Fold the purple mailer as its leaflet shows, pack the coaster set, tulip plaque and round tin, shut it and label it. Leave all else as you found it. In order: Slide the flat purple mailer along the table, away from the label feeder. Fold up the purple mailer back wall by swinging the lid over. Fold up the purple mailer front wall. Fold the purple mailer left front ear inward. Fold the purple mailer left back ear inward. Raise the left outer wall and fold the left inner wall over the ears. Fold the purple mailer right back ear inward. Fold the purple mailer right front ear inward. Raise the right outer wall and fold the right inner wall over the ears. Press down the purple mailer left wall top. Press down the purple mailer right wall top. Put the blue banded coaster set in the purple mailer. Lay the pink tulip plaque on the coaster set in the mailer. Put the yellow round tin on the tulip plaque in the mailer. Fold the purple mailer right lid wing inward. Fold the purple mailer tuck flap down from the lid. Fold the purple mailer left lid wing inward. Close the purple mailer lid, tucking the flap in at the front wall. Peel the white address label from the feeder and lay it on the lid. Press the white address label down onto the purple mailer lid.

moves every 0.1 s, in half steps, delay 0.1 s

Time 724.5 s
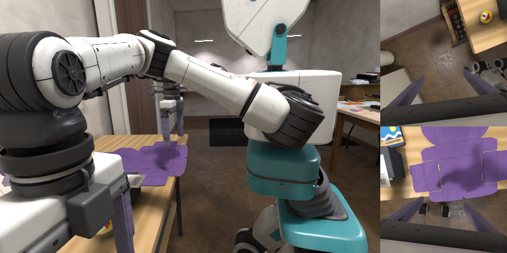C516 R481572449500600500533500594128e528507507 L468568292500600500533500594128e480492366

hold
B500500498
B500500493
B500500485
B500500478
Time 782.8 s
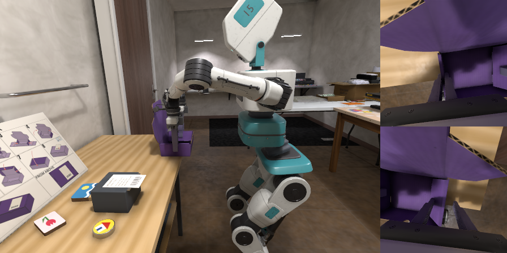C516 R484593533500600498508502600060e522531598 L479595480500600500509500600008e506504414

R499508502496502500460
R498498504490502501478
R501498503483502502500
R499496502478502502500
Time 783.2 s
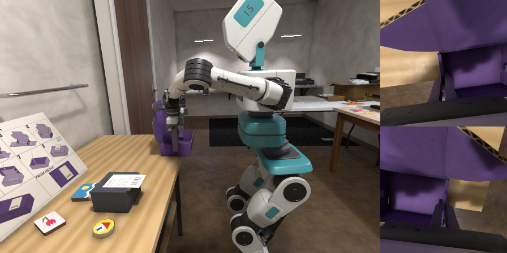C516 R484595532499600496508504600009e523533599 L479595480500600500508500600008e506504414

R499496502481502501500
R499496502491500500500
R499500502507500499500
R499502502519502499500
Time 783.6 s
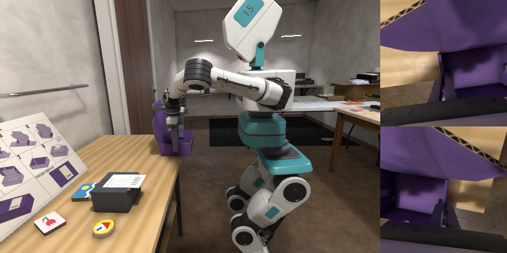C516 R484595532499600490508510599011e525534602 L479595480500600500509500600008e506504414

R500502500513502498500
R498502499
hold
hold
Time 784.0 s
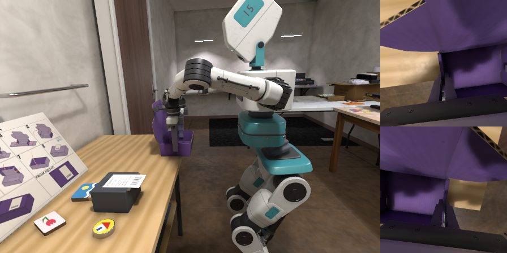C516 R484595533500600501509499600008e522532597 L479595480500600500509500600008e506504414

R474502502 L478514499491500500500
R448504504 L453512499483500502500
R438504505 L441512500477500501500
R441504504e485492474 L443510501471500503500
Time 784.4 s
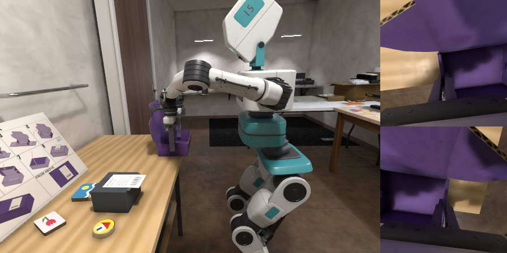C516 R478595533500600500509500600008e521532595 L473595481500600497509503600009e504505418

R441506504 L443508501469500504500
R444506504 L445506500470500502500
R465506502 L469508499477500501500
L492510498486500501517
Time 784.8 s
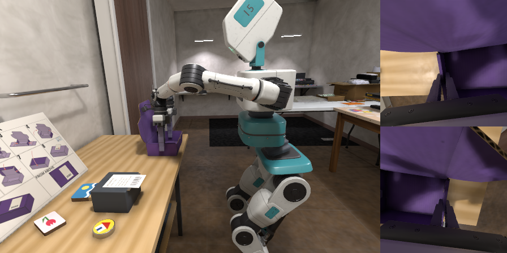C516 R466595534500600500509500600008e517531589 L461594481499598482509518598014e501508433

L501510498
hold
hold
hold
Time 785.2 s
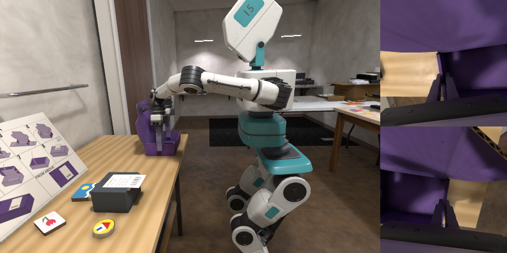C516 R465595535500600500509500600008e517531588 L459594481499598481509519598014e501509435

R498506499
L500496500495500502500
L499474502
L500450504e509470505
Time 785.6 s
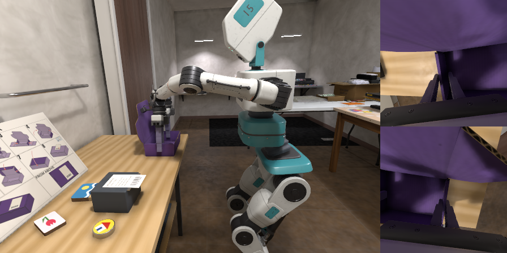C516 R464595534500600500509500600008e517531588 L460595481498597476509524597031e501509438

L501438507e511464506
L500442504
L498464487
L497490471
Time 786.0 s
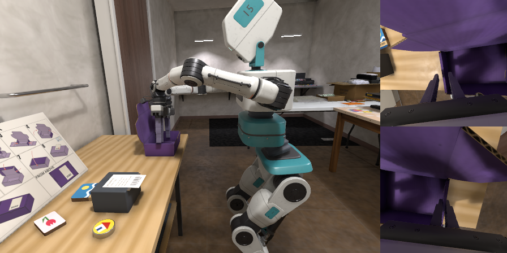C516 R464595534500600500509500600008e517531588 L460583482498597476509524597031e503502438

L496512478
L498526492
L499538497
L499542497
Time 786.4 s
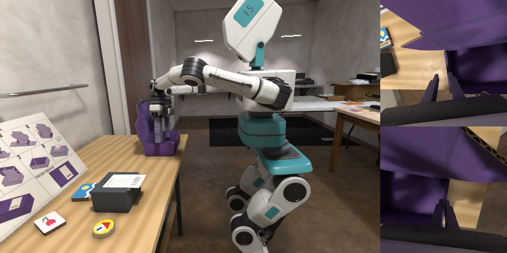C516 R464595534500600500509500600008e517531588 L459584478498597476509524597031e503503435

L500538496
L500536496
hold
L500530496
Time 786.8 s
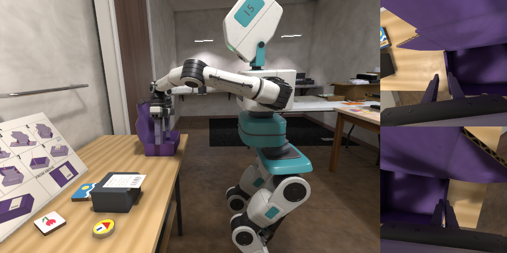C516 R464595534500600500509500600008e517531587 L459585478498597477509523597030e503504434

L498504495e504492502
L499476493503500499500
L501460485524500497500
L505462478545500497500
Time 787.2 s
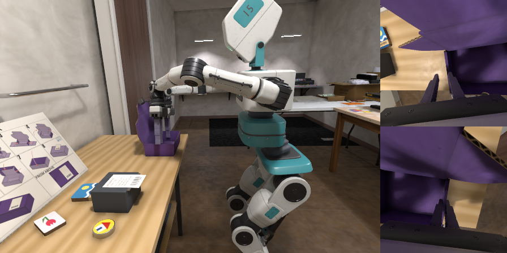C516 R464595534500600500509500600008e517531588 L459583478498597478509522597031e503502433

L502480483535500498500
L500492496513500498500
hold
hold
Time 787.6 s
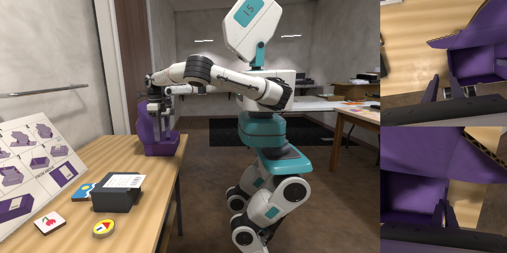C516 R464595534500600500509500600008e517531588 L460578475500600500509500600031e506502416

hold
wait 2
L500502500
hold
hold
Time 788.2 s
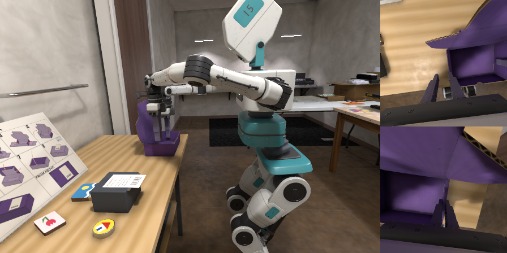C516 R464595534500600500509500600008e517531588 L460578475500600500509500600031e506502416

hold
R501506503510500499500
R501506503519500499500 L500500500
R500506504524500497500
R501508507529500497500
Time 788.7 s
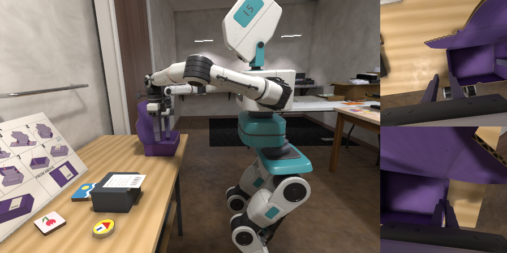C516 R464594534500600504509496600009e516531586 L460578475500600500509500600031e506502416

R501508507531502496500
R501508507531502496500
R502508505524500497500
R502506505517500498517
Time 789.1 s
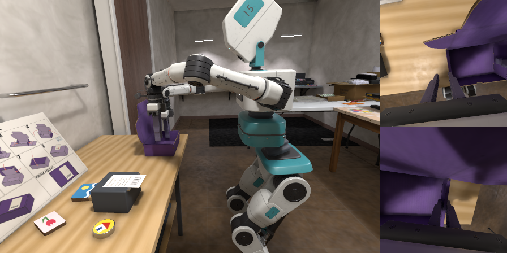C516 R464594535502598518509482598014e513529578 L460578475500600500509500600031e506502416

hold
hold
hold
hold
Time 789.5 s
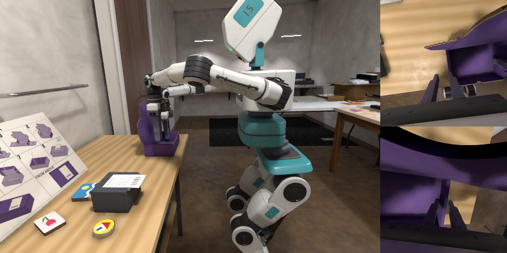C516 R463595535502597522508478597030e513529576 L460578475500600500509500600031e506502416

hold
L495500493499500502540
L472498460500498509540
L448494424501496514540e517496452
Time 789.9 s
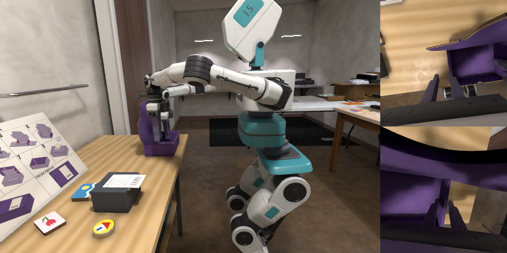C516 R464595535502597524509476597030e512529575 L459578473499600500509500600031e506501416

L433492409502496517540e521496448
R500498500 L428494411501496519540
R499474497 L426496414499496518540
R499448493 L426498414499496518540
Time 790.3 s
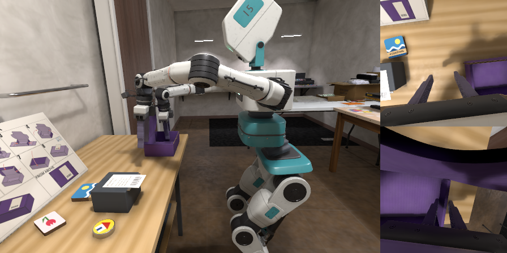C516 R464594535503597524509475597030e512528575 L444576453486599501506500600071e510502405

R502436492e500464496 L426502414500496521540
R500440496e502456496 L425506416500496521540
R501464514e506458510 L424510418498496520524
R502492530 L426516419499496518500
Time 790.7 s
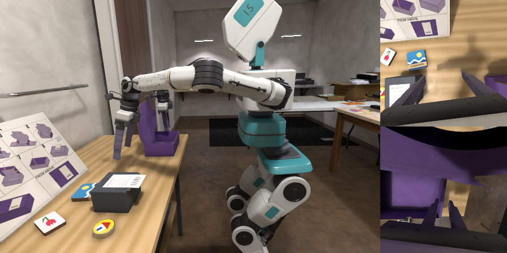C516 R464581534502597524509476597030e512521574 L427577434472596500503500600120e512505399

R501512523 L427522415501496519500e499526488
R501524507 L432530416500496521500e499528488
R502536501 L438540417498496520500e498534492
R500542504 L446546423500496516500
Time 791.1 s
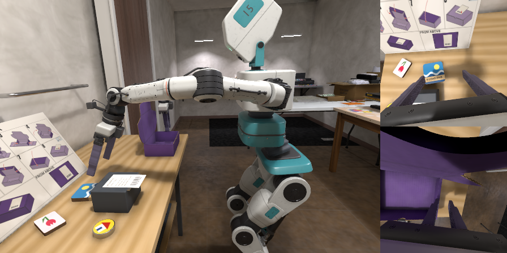C516 R464584538502597524509476597030e513519577 L412582416459591500500500600120e512512396

R502538505 L467556452501498510500
R501536507 L485564485500498504500
L495542502
R501530507
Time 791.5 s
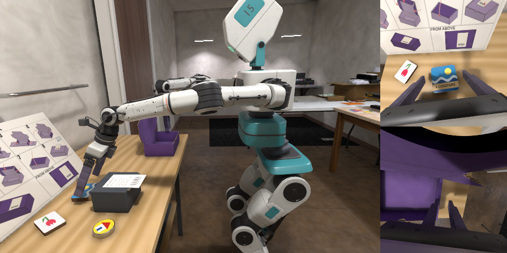C516 R464585538501597523509477597029e513521578 L406594407453588499498500600120e510521396

R501504507
R501476507498500499500
R502466513483500502500 L499500502
R505470516468500505500
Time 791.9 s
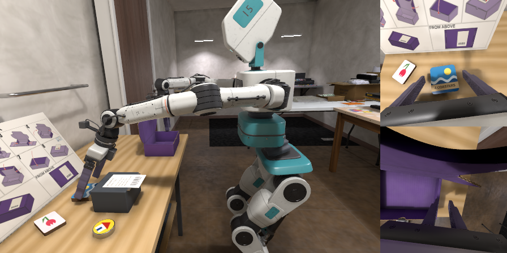C516 R464582539502598521509479597030e514520579 L406595407453588499498500600120e510521396

R507482520460500503500
R504482518460496503504
R492476519466474513500e542510570
R481470519473450524500e542506561
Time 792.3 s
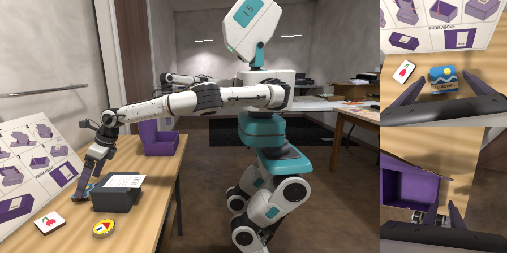C516 R465577543498600491505509599030e521522596 L406595407453588499498500600120e510521396

R478466520478440529500e537508549
R475466521478438529500e533512540
R478464520478438529500
R480464521479440530500
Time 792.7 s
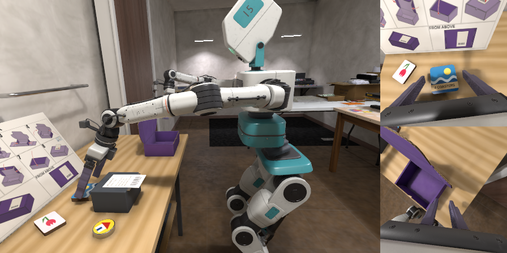C516 R460569547486594469457523588034e530524608 L406595407453588499498500600120e510521396

R479466518479438530500
R480466516478438529500
R482466513478438529500
R483466511478438532500
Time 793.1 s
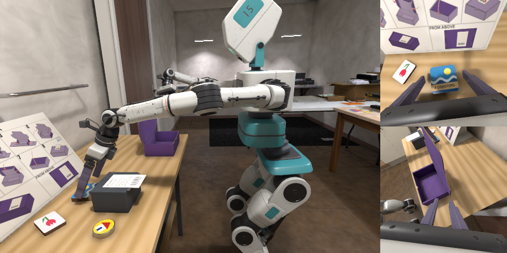C516 R455561552486583446418521554034e533528611 L406595407453588499498500600120e510521396

R481470506478438532500
R482474504480444528500
R488484501489466517500
R496494498496488507500
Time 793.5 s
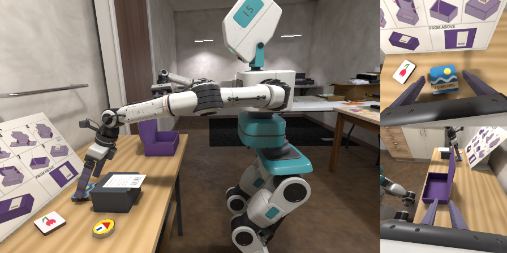C516 R452555553497571429401507511034e527529604 L406595407453588499498500600120e510521396

hold
hold
R499502502
hold
hold
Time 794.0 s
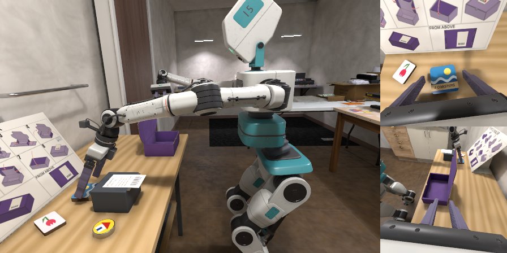C516 R451555553497570429401505509034e525529602 L406595407453588499498500600120e510521396

R501500503
hold
L500498500
hold
hold
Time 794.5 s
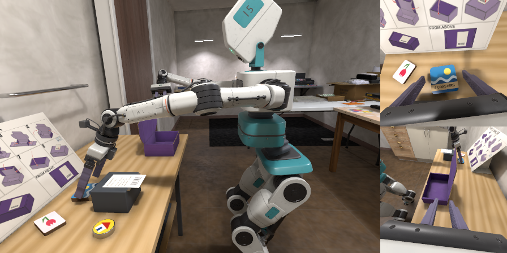C516 R452555553497570429401505509034e526529603 L406594407453588499498500600120e510521396

L501522498
L502540496500500500465
L502532496
hold
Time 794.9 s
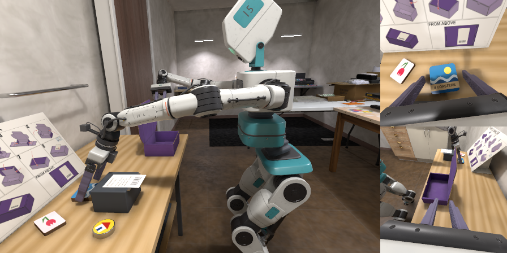C516 R452555553497570429401505509034e526529603 L406599407453588499498500600120e510524396

L500500500
hold
hold
L500498500
L500480500500500500494
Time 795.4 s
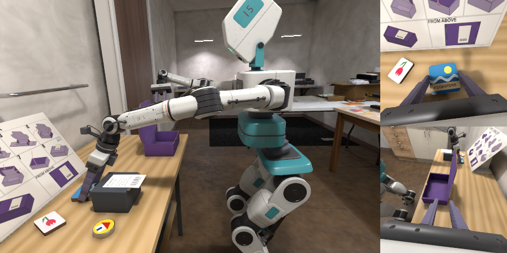C516 R452555553497570429401505509034e526529603 L406600407453588499498500600089e510524396

L500458500e501472498
L500446500
L499450502
L500472500
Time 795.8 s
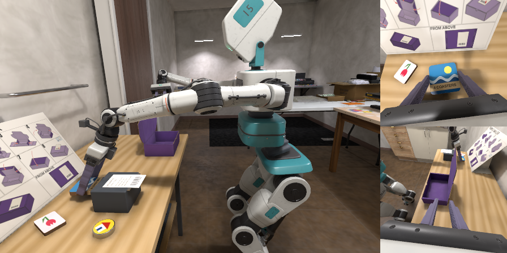C516 R452554553497570429401505509034e526528603 L406592407453588499498500600089e511520396

hold
hold
hold
L504460531500500500506
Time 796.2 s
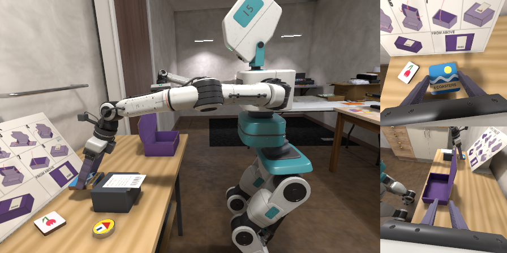C516 R452555553497570429401505509034e526528603 L406589407453588499498500600089e511518396

L507422563500502500500
L519408574
L532414572500502500500e510444503
L543420568500504500500
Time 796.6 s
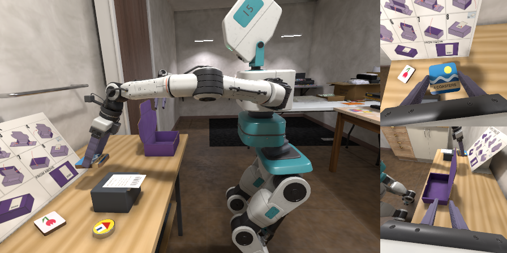C516 R452555553497570429401505509034e526528603 L409573420453588499499500600089e512511397

L553426570501504498500
L563434568
L570440567501502498500
L576450570501504498500e523460494
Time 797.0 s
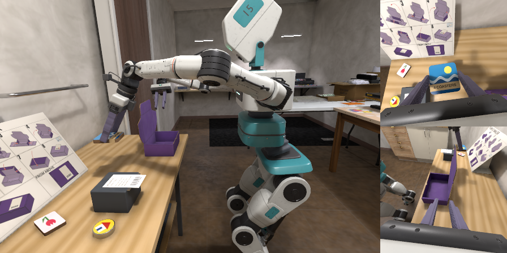C516 R452555553497570429401505509034e526528603 L422557435453588500501500600089e516500395

L579460572501504498500e522462498
L582472576e517468502
L583484579501504498500e511472508
L580498584e504474518
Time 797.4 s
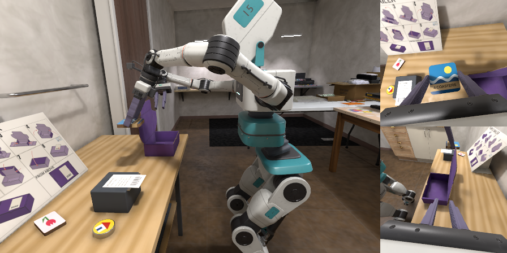C516 R452555553497570429401505509034e526528603 L439549451453588501503500600089e521492394

L573512587501504498500e494478528
L563530589e484484539
L554546590500502500500e475492550
L542560591500504500500e469500561
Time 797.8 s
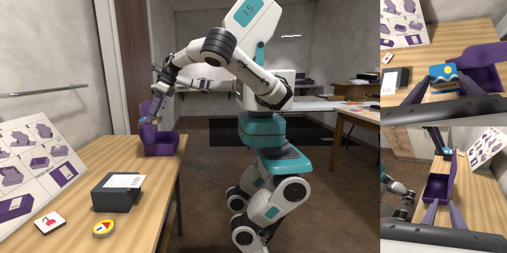C516 R452554553497570429401505509034e526528603 L455553470453588502505500600089e520487400

L529568589e466506568
L517576582501502498500e461518572
L507580579e460528574
L498586576502502501500e464538576
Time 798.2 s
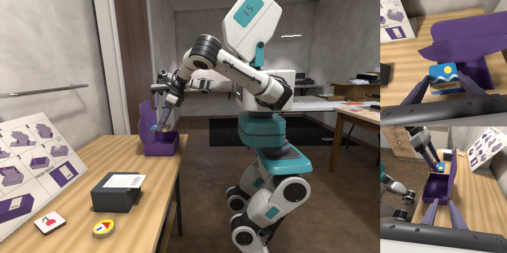C516 R452554553497570429401505509034e526528603 L460569490453588502506501600089e512488416

L492588570502502501500e467546573
L486590568e472552573
L483588561502502501500e476556569
L490570535e486542543
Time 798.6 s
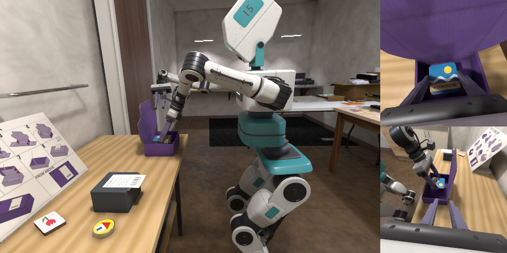C516 R452555553497571429401505509034e526528603 L458589506454589503507500600089e505498434

L496546512
L498528499
L499518497500500500514
hold
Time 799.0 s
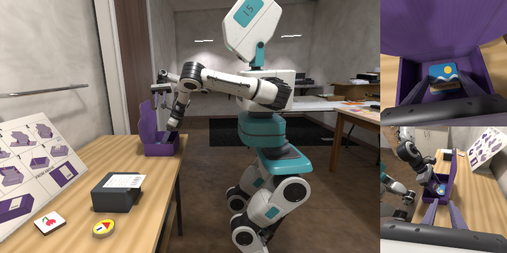C516 R452555553497570429401505509034e526528603 L458599509453588504508500600090e502506440

hold
hold
hold
hold
L504468493500498500500
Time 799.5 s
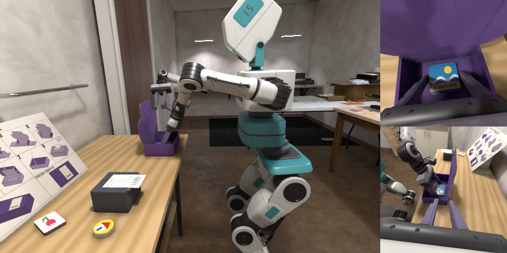C516 R452555553497570429401505509034e526528603 L458600509453588504508500600103e502506440

L509436487500496500500
L509426480500494500500
L508432473498494499500e516456475
L504436463498492499500e517458468
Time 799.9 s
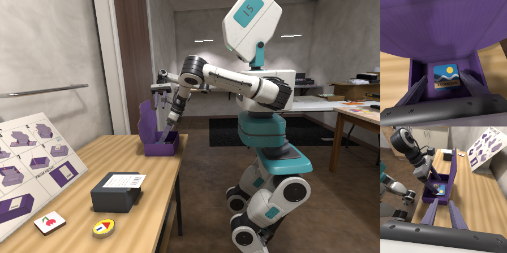C516 R452554553497570429401505509034e526528603 L459589506453588503505500600103e504500436

L501436455500490500507e518464458
L495436434500488500500e522466442
L488438409500486500500e527468428
L481448397500484500500e529478420
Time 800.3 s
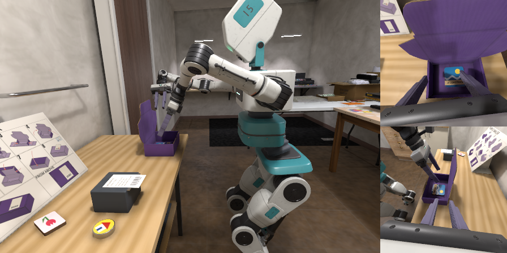C516 R452555553497570429401505509034e526529603 L459574495453588499498500600103e508491426

L476462389499482497500e528490422
L469474388498482499500e527498428
L465482388498482499500e525506432
L461492386498482499500e523512440
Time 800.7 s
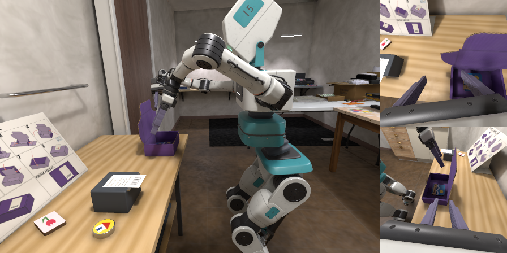C516 R452555553497570429401505509034e526528603 L454565471454588493485500599110e515488408

L459500387500480500500e522516446
L455504389499480502500e517520455
L451508392499480502500e513520464
L449514393500480500500e508522473
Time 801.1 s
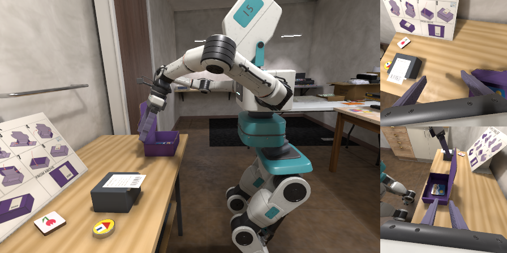C516 R452555553497570429401505509034e526528603 L445564446455589487471500596110e520492396

L446516394498480499500e503522481
L445520395497480501500e497524489
L443522399499480502500e490536490
L440526400499478502500e483540498
